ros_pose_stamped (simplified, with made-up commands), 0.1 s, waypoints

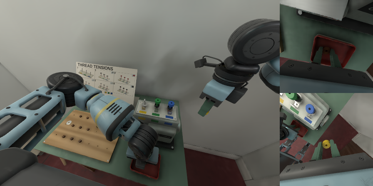R 449 -151 251, 0 -1 -100, 77 -63 0, 25. L 316 35 9, 0 0 -100, 0 -100 0, 25. Base. Head 13 41. Camera 204 19 504, 73 17 -66, 23 -97 0
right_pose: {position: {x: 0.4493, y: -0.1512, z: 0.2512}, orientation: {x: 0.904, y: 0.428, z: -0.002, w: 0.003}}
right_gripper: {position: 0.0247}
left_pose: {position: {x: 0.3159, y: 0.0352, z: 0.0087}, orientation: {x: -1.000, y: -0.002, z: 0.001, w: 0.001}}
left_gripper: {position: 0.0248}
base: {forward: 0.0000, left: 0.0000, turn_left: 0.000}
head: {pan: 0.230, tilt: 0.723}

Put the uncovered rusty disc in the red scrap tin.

right_pose: {position: {x: 0.4496, y: -0.1503, z: 0.2514}, orientation: {x: 0.904, y: 0.428, z: -0.002, w: 0.003}}
right_gripper: {position: 0.0185}
left_pose: {position: {x: 0.3158, y: 0.0358, z: 0.0089}, orientation: {x: -1.000, y: -0.002, z: 0.001, w: 0.001}}
left_gripper: {position: 0.0348}
base: {forward: 0.0000, left: 0.0001, turn_left: 0.000}
head: {pan: 0.228, tilt: 0.723}
